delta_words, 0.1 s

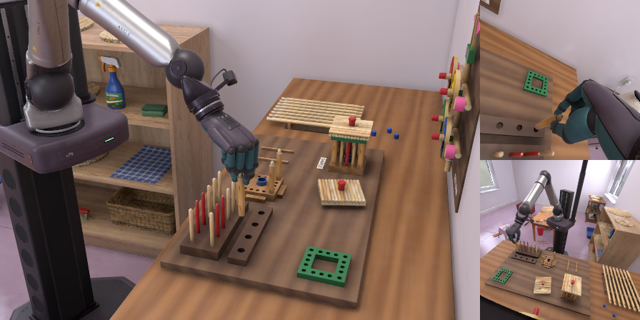R 1 491 900, 5 100 -4, 79 -6 -62, 2, tips 15 33 124, 17 57 126, 6 44 66, -10 41 58, -21 40 53. Base. Camera 684, 0 45 89, 100 0 0

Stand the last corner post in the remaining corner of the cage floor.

R right 2 up 30 away 68 tipaway 0 close 2t502511497i501489496m500500498r500500499l500501499 B500500500
